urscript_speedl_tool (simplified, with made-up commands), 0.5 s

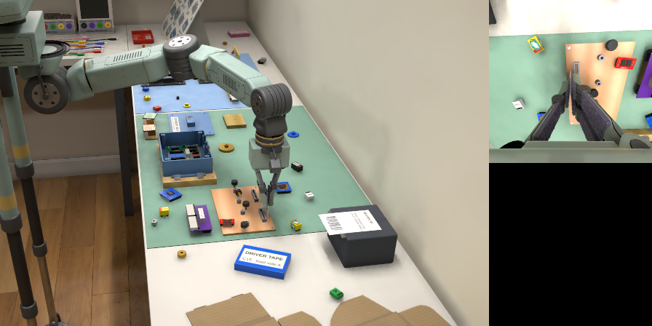R 68 749 1205, 0 100 1, -99 0 -15, 2. Base. Camera 1578, 1 48 88, 100 -2 0

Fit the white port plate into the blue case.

speedl(in_tool([-0.018, 0.006, -0.047, 0.00, 0.00, 0.00]), a=5)
rq_move(255)
set_base([0.000, 0.000, 0.000])
